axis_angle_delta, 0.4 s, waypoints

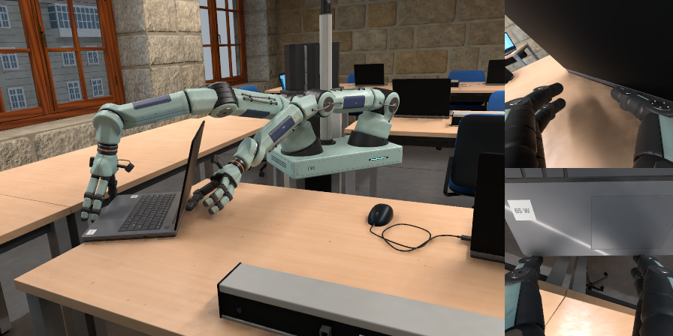R 294 -967 23, -7 -23 -97, 94 -35 1, 152, tips 0 -93 176, 15 88 179, -15 90 178. L 449 -676 29, 51 -76 -40, -86 -44 -26, 82, tips 0 50 176, 15 -54 178, -15 -54 178. Camera 1625 -865 475, -92 28 -27, 31 95 -5

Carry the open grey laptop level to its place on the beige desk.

right position: 0.0 0.4 -0.1; rotation: 0.38 -0.13 0.92 1.5; thumb: 0.0 -0.1 -0.1; index: 0.0 0.1 0.0; middle: 0.0 0.0 0.0
left position: -1.5 -0.8 -0.6; rotation: -0.75 0.66 0.01 0.8; gripper: 12.5; thumb: 0.0 4.3 -0.7; index: 0.0 0.0 0.0; middle: 0.0 0.0 0.0
